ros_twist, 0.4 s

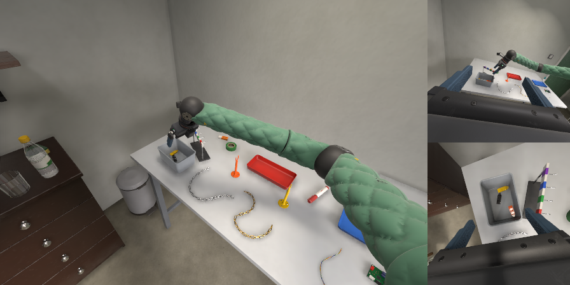R 813 140 191, 34 32 -88, 68 -73 0, 110. L 495 507 441, 69 -72 -7, -72 -69 6, 110. Camera 147 4 689, 79 -1 -62, -1 -100 0

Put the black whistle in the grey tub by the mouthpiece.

finished: true
